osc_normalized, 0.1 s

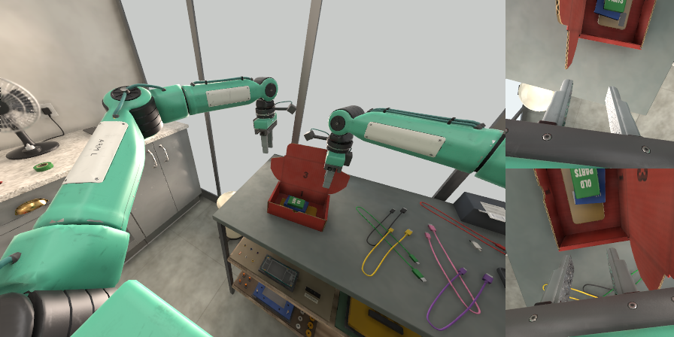R 657 7 187, 0 0 -100, 100 2 0, 40. L 693 244 242, 1 -11 -99, -100 -2 -1, 40. Base. Camera 136 40 548, 74 36 -57, 44 -90 0

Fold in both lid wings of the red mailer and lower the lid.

[0.059, -0.087, 0.083, 0.036, -0.001, -0.006, 0.28, 0.031, -0.037, -0.001, -0.014, 0.001, 0.000, 0.27, 0.000, 0.000, 0.000]
